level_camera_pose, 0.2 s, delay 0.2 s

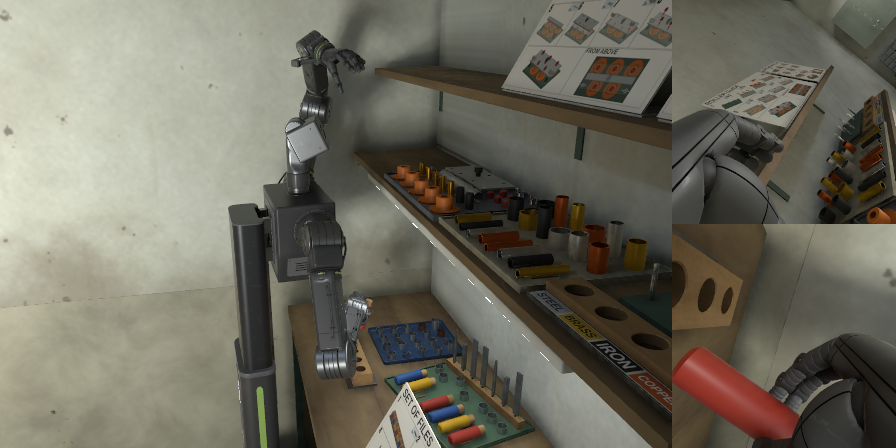R 81 877 1716, 62 46 64, -67 -10 73, 24, tips 13 20 104, 20 57 105, 6 57 105, -8 35 47, -19 35 42. L 28 115 1535, 42 80 -44, -37 59 72, 81, tips 13 10 103, 18 -89 104, 3 -90 105, -11 -90 102, -24 -88 86. Base. Camera 1816, -1 32 95, 100 2 0
R520719679562546564433490573024t500500500i500500500m500500500r500500500l500500500 L507529634542580456463559572081t500500500i500500500m500500500r500500500l500500500 B500500500

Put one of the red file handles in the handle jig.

R503718696576517562437498578009t501517495i499490497m500493497
